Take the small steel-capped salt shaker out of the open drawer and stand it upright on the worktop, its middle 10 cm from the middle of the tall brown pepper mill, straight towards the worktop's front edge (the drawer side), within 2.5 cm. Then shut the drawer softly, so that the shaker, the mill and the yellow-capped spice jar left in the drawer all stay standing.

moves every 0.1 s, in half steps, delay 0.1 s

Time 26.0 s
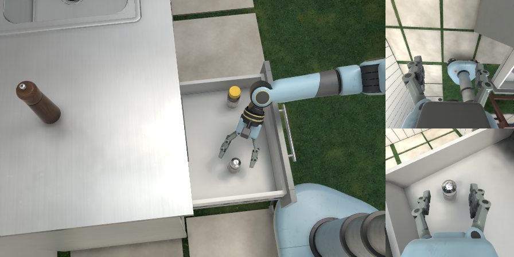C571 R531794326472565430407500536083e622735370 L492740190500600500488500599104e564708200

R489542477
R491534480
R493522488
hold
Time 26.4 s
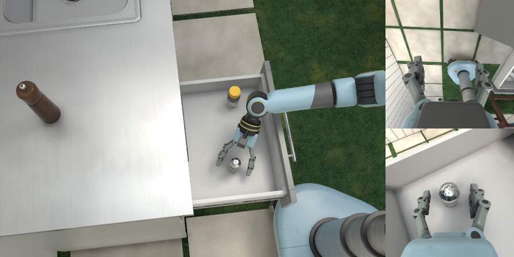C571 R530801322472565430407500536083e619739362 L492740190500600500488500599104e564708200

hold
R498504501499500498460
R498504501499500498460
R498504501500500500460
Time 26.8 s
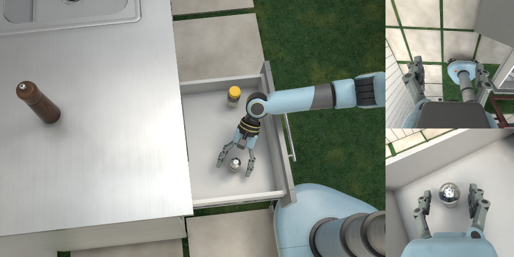C571 R530802321473565429407500536076e618739362 L492740191500600500488500599104e564708200

R498502501500500500460
R498504501500500500469
R497504499
R497504499
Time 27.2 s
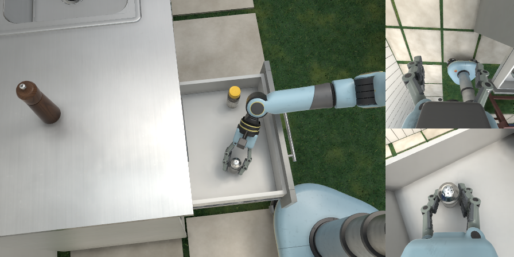C571 R530802321473565429407500536039e618739362 L492740190500600500488500599104e564708200

hold
R497500499
R496480500
R493454500
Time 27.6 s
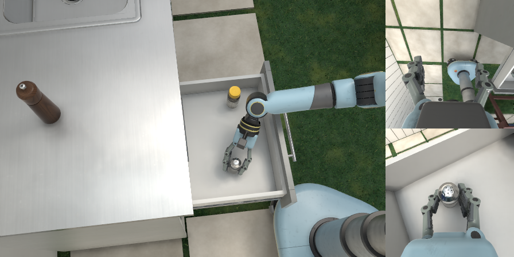C571 R530801321473565430407500537038e618739362 L492740190500600500488500599104e564708200

R481430499
R467418496
R450414494
R440418493
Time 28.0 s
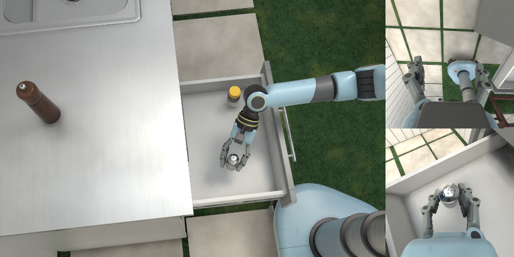C571 R525786321472566430407500537038e618737366 L492740191500600500488500599104e564708200

R440428493
R450442494
R470468497
hold
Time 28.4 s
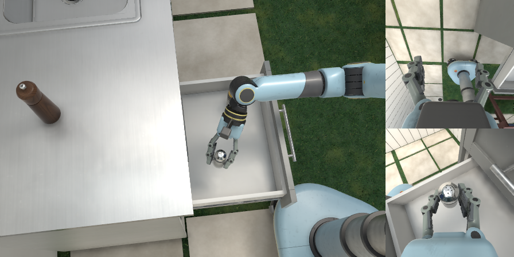C571 R515772320473566430407500536038e608735367 L492740190500600500488500599104e564708200

hold
hold
R492478502500506500500
R486450504500512500500
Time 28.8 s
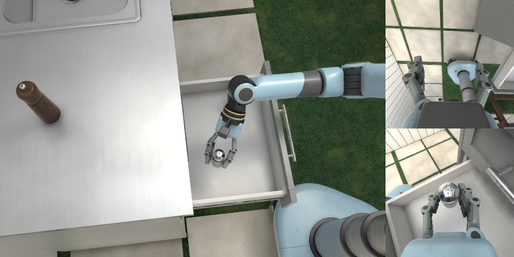C571 R515771320472565430407500537038e607735367 L492740191500600500488500599104e564708200

R481420507500518500500
R476404507500522500500
R473392509500524500500
R472390507498526501500
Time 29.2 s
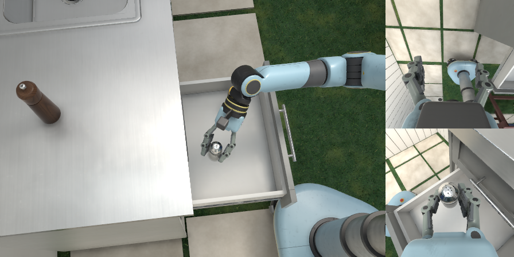C571 R511754321463566434413500549038e607731373 L492740191500600500488500599104e564708200

R472390507498526501500
R470392508498524501500
R459396513500524500500
R445404516500524500500
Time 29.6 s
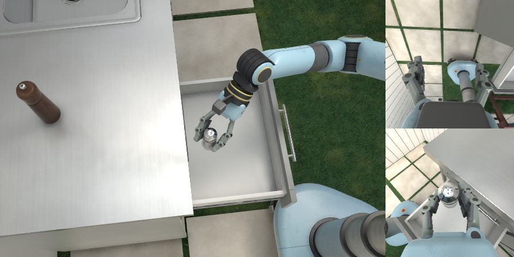C571 R506731323452566442423500563038e602724381 L492740190500600500488500599104e564708200

R423420520500526500500
R408438524498526501500
R393460528500526500500
R388480531501526502500
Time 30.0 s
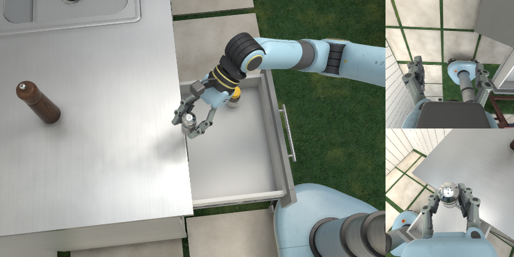C571 R491715328443565450435501576038e587721377 L492740190500600500488500599104e564708200

R384496531501528502500
R382504532501528502500
R382506532501528502500
R383506534501526502500
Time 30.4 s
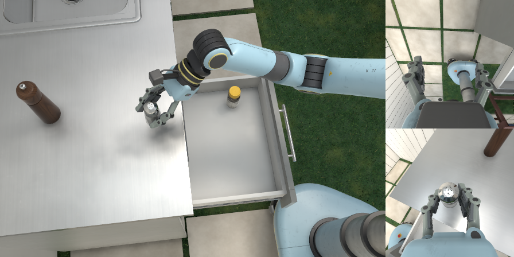C571 R471714333436566460447501585038e572720364 L492740191500600500488500599104e564708200

R383506534503526501500
R383506534503528501500
R383506534501528502500
R386508535501528502500
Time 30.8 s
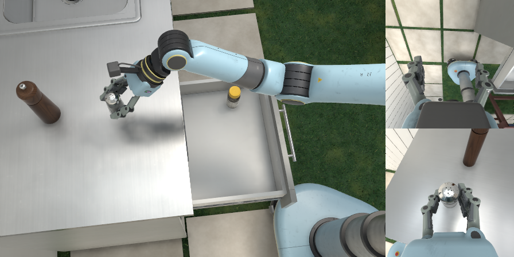C571 R445714340430566473465501594038e557711353 L492740191500600500488500599104e564708200

R397518530503524501500
R412530524503520501500
R437544519
R457552514501506502500
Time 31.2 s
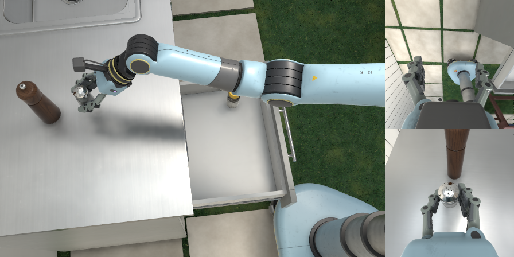C571 R428716345427566483478501598038e545695345 L492740190500600500488500599104e564708200

R475556508
R484550505
R489534502
hold
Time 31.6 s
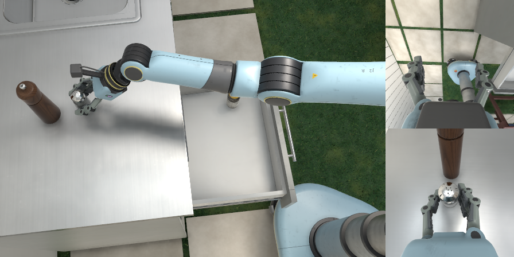C571 R424725347426565485481501598038e542688343 L492740191500600500488500599104e564708200

hold
hold
R489510502
R489514502
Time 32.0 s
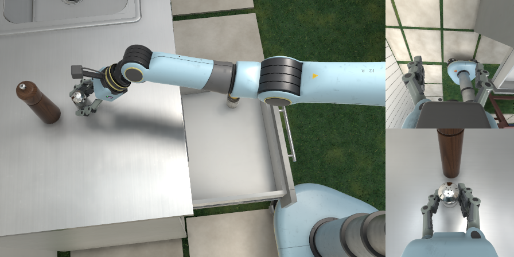C571 R424726347426565485481500598038e542688343 L492740190500600500488500599104e564708200

R489516502
R489516502
R489516502
R488516503
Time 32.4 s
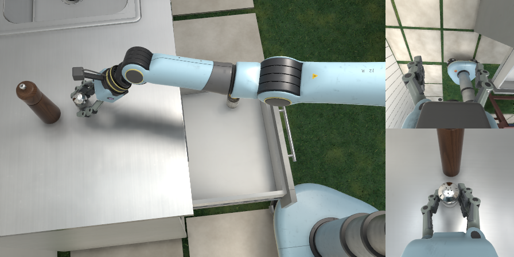C571 R424729347426565485481500598038e542688343 L492740190500600500488500599104e564708200

R488516503
R488514503
R489518502
R488506503
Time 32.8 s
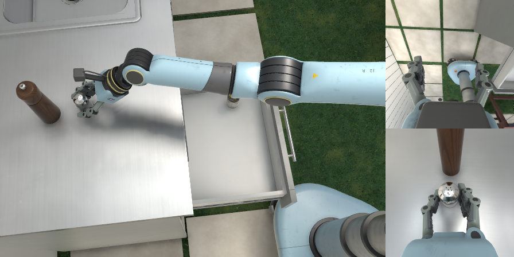C571 R424730347425565485481500598038e542688343 L492740190500600500488500599104e564708200

hold
hold
R489506502
hold
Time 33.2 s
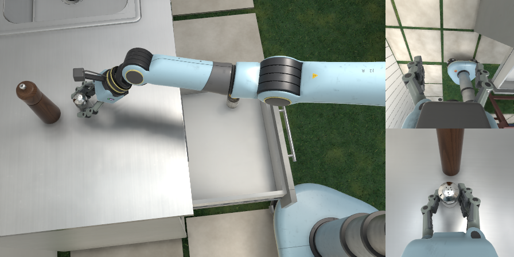C571 R424730347426565485481500598038e542688343 L492740190500600500488500599104e564708200

hold
R488506500500500500526
hold
hold
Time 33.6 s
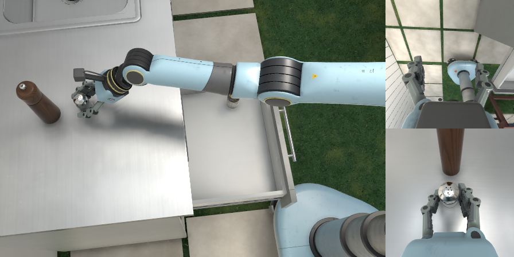C571 R424730347425565485481500598043e542689343 L492740191500600500488500599104e564708200

hold
hold
R488506503
R493502504
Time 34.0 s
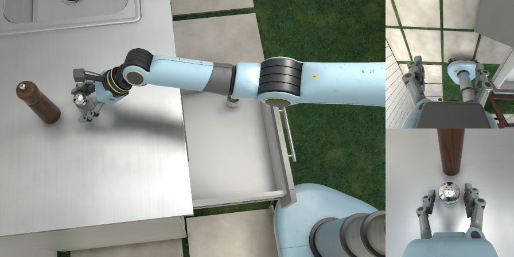C571 R424730346425565485481500598064e542689343 L492740191500600500488500599104e564708200

R513486506
R537470511
R555458514
R565456520502498499500
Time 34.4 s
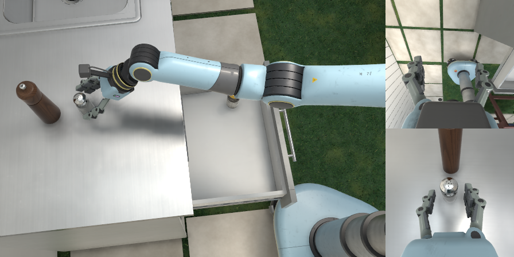C571 R429725348425565486481500598064e546697345 L492740190500600500488500599104e564708200

R577472529510494497500
R588490543519490493500
R597506554526486489500
R602512559529484490500
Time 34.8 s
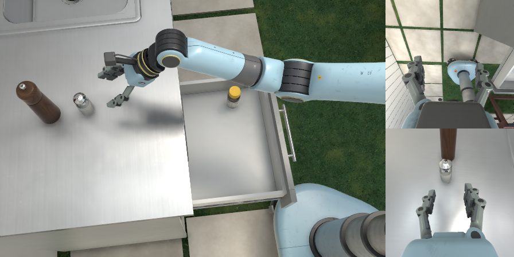C571 R446720354428568489477492597064e557710354 L492740190500600500488500599104e564708200

R605520557531484489500
R607524551531484489500
R608530541531482489500
R609538531531482489497
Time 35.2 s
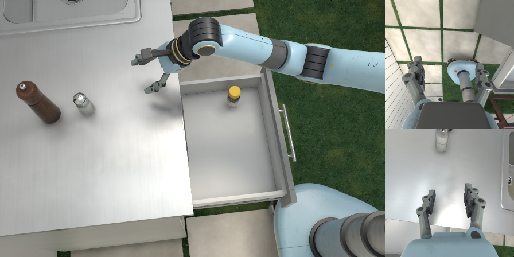C571 R468723365433574496466474590064e572717369 L492740190500600500488500599104e564708200

R609546519531484489500
R607552509531484489497
R605558496531484489500
R604562488531484489497
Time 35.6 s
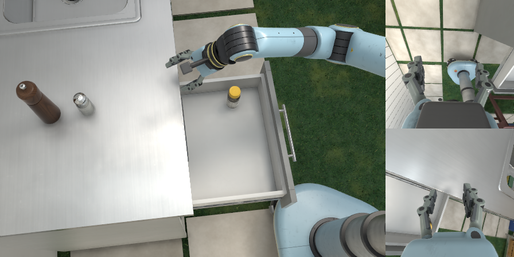C571 R491731369438578506454458578060e592717384 L492740191500600500488500599104e564708200

R602562484532484488500
R602562484532484488500
R600562485531484489500
R602564484531484489496
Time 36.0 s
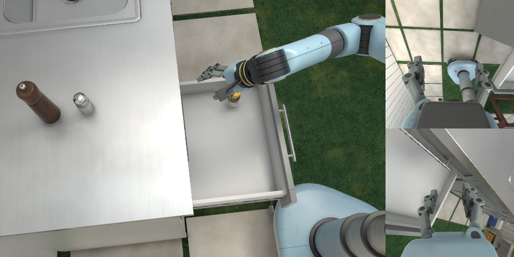C571 R509741366441579516445447564057e609717391 L492740190500600500488500599104e564708200

R603564486531484489500
R603562486531484489500
R603562486531484489500
R602562484532484488495
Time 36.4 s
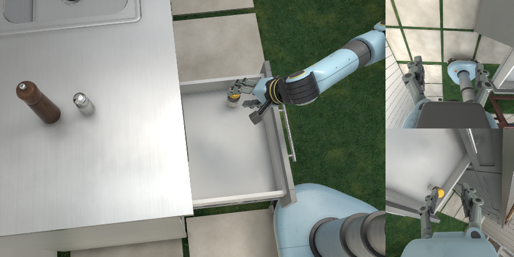C571 R531753364444579526435439545053e627719390 L492740191500600500488500599104e564708200

R602562484532486488500
R603562486531486489500
R605560485531486489500
R605560485531484489496
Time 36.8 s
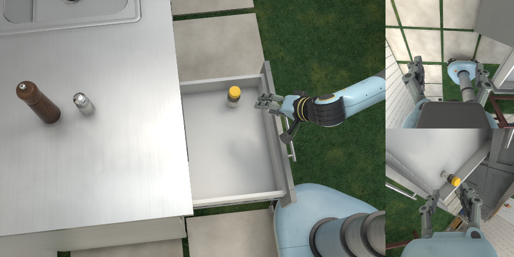C571 R555766361446575538426436521048e652726373 L492740190500600500488500599104e564708200

R603560486532484491500
R600562485532484491500
R591568486530486492500
R574574487524488493500
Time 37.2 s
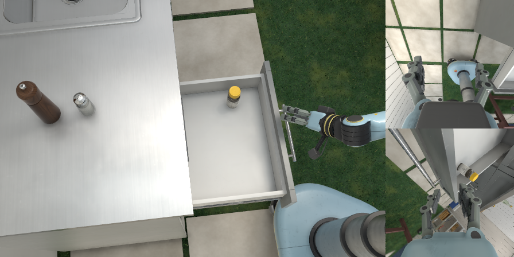C571 R576778358446569548421439499044e678722347 L492740190500600500488500599104e564708200

R532582488513494495500
R494582494503498498497
R473566502
R475548508 L496504500
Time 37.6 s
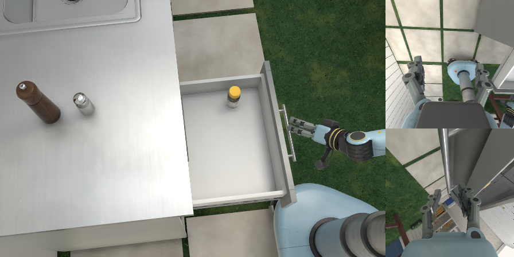C571 R581793356446566552420441490041e682721334 L492740190500600500488500599104e564708200

R476534514
R476530519
R477526520
R481522516
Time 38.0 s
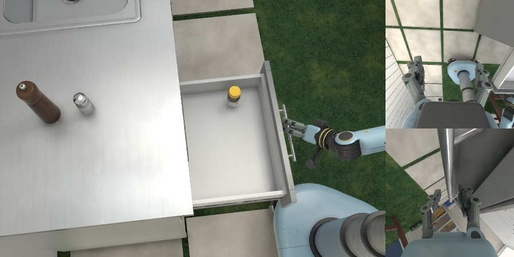C571 R576800359446566552420441491041e676726338 L492740191500600500488500599104e564708200

R489514509
hold
hold
hold
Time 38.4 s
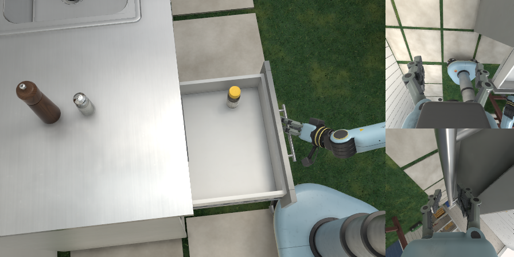C571 R575802361446566551419441491039e673728341 L492740191500600500488500599104e564708200

R495504499502500499460
R492506498
R485508497
R475504496
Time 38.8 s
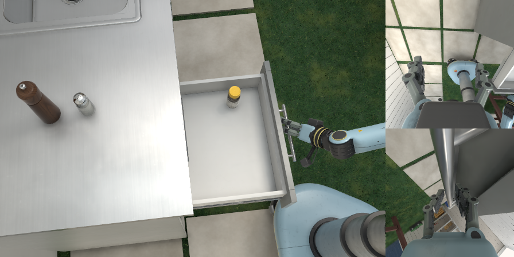C571 R574803361446566552419442490021e673728340 L492740190500600500488500599104e564708200

R460502496
R440498493
R425500491
R415500490
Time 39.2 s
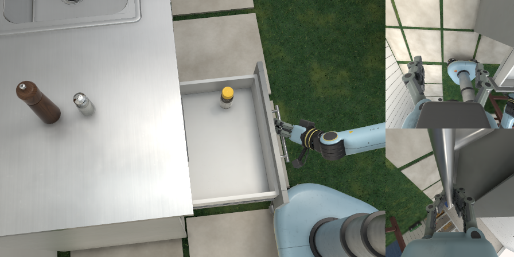C571 R566803360446566552419442490006e667732339 L492740190500600500488500599104e564708200

R408498489
R407498487
R405498488
R407498487
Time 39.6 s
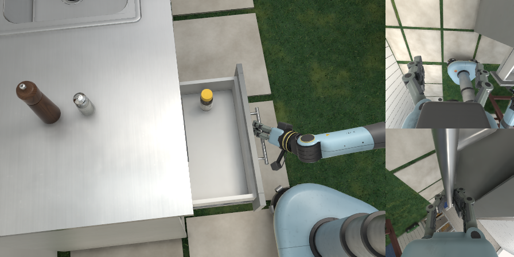C571 R548803358446566552419442489005e653739337 L492740190500600500488500599104e564708200

R410498488
R410500488
R410500488
R408500489
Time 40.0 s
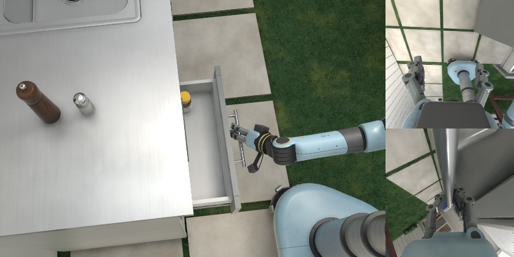C571 R530804356446566552419442489005e637744335 L492740191500600500488500599104e564708200

R410500488
R410500488
R410500488
R411500487
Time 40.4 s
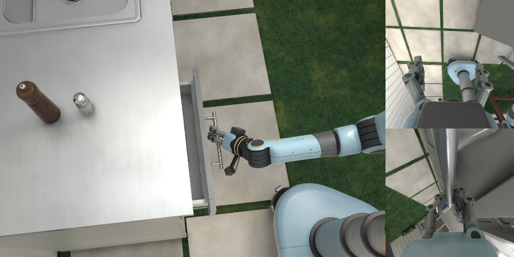C571 R511804354446566552419442489005e619746332 L492740191500600500488500599104e564708200

R417500489
R427500490
R441500491
R454500492
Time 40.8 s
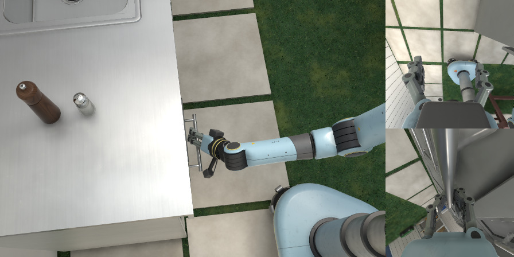C571 R495804352446566552419442489005e601743329 L492740190500600500488500599104e564708200

R466500494
R475500494
R481500495
R486500496
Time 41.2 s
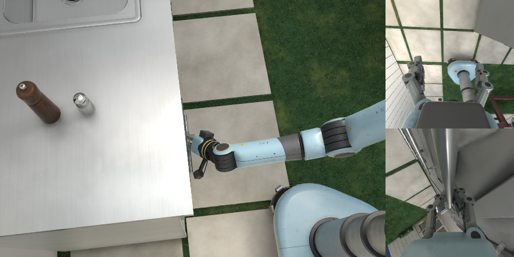C571 R489804351445566552419442489005e593741328 L492740191500600500488500599104e564708200

hold
hold
R503500498
hold
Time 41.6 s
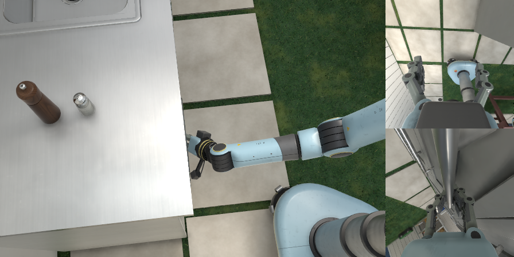C571 R487804351445566552420442489005e591740328 L492740191500600500488500599104e564708200

hold
R499502498500500500500 L495504499
hold
hold
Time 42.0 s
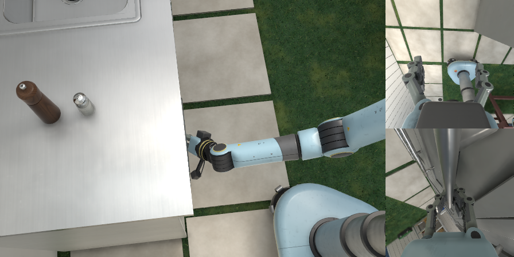C571 R487804351444565552420442488005e591740328 L492740191500600500488500599104e564708200

R500502500 L497504499
R500502500497502499521
hold
hold
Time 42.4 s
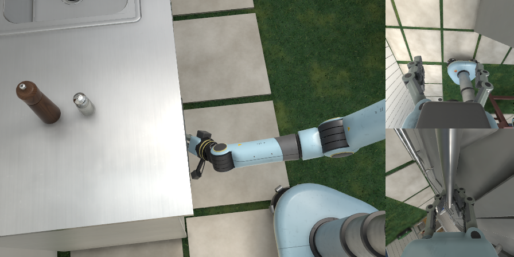C571 R487803351444565551420441488011e591740328 L492740191500600500488500599104e564708200

R499508498499502498500
hold
R497506499
R502500496
